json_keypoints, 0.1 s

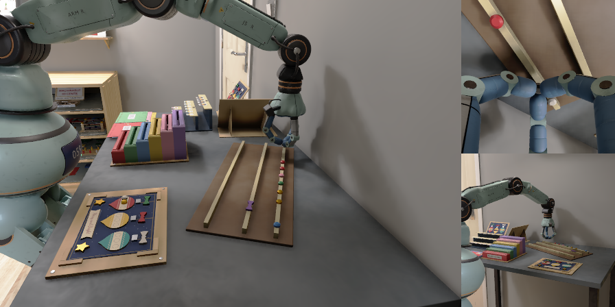R 643 -149 41, -1 0 -100, -13 99 0, 6, tips 0 -11 133, 10 5 132, -10 6 133. Base. Camera 349 -848 336, 18 90 -40, 98 -19 2
{"arm": {"points": [643.6, -149.1, 160.8, 644.6, -162.3, 40.8, 641.2, -136.4, 40.8], "thumb": [0.0, -11.1, 132.9], "index": [9.5, 5.5, 132.4], "middle": [-9.7, 5.6, 132.5]}, "base": [0.0, 0.0, 0.000]}

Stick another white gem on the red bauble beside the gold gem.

{"arm": {"points": [617.8, -162.0, 183.8, 618.4, -172.2, 63.8, 616.0, -152.3, 63.8], "thumb": [0.0, -7.0, 129.7], "index": [4.1, 2.2, 128.6], "middle": [-4.5, 2.5, 129.3]}, "base": [-0.2, -0.2, 0.000]}
